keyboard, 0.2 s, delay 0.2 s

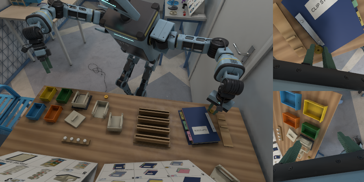R -533 622 675, 16 91 -38, -37 41 83, 100. L 437 693 425, 0 100 0, -70 0 72, 22. Base. Camera 1583, 1 78 63, 100 -2 0

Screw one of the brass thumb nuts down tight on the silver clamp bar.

L> a2 f19 s1 x22
